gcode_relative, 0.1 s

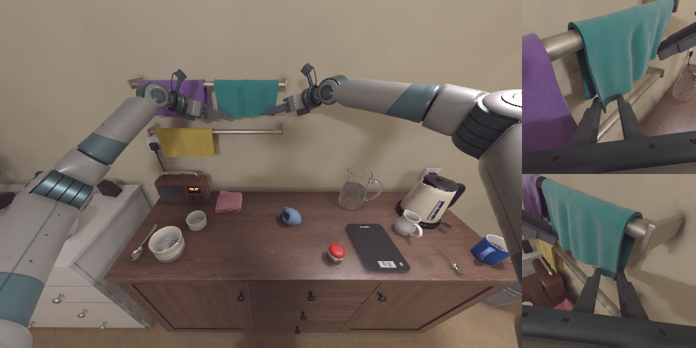R 878 -53 601, 67 62 -42, 68 -73 0, 30. L 872 161 585, 66 -62 -42, -68 -73 0, 30. Base. Head 0 35. Camera 146 0 802, 82 0 -58, 0 -100 0

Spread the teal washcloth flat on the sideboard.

T1 G91 G1 X0.0 Y0.0 Z0.0 A0.0 B0.0 C0.0 S25.2
T2 G91 G1 X-0.4 Y0.5 Z-0.3 A0.2 B0.0 C0.0 S25.0
